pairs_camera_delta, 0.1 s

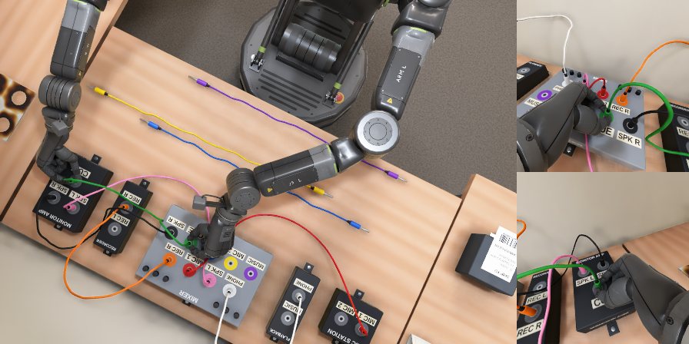R -462 15 1085, 34 68 65, -88 47 -4, 2, tips 18 35 123, 16 58 125, 7 45 63, -10 43 56, -22 42 51. L -160 174 1067, -67 17 72, -14 -98 10, 1, tips 18 -36 123, 17 -57 125, 6 -45 65, -10 -42 58, -21 -41 53. Base. Camera 1150, 1 -11 -99

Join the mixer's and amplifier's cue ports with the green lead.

R: position x=+0 y=+3 z=-2 rotation rx=+0.5 ry=+0.1 rz=-0.1 grip=+1 thumb thumb_x=+0 thumb_y=-1 thumb_z=+0 index index_x=+1 index_y=+1 index_z=+0 middle middle_x=+0 middle_y=+0 middle_z=+1 ring ring_x=+0 ring_y=+0 ring_z=+0 little little_x=+0 little_y=+0 little_z=+0 | L: position x=-4 y=+2 z=+1 rotation rx=+0.5 ry=+0.6 rz=+0.0 grip=+14 thumb thumb_x=-3 thumb_y=+11 thumb_z=+1 index index_x=-2 index_y=-12 index_z=+1 middle middle_x=+0 middle_y=+1 middle_z=+8 ring ring_x=+0 ring_y=+1 ring_z=+4 little little_x=+1 little_y=+1 little_z=+5 | base forward=+0 left=+0 turn_left=+0.0
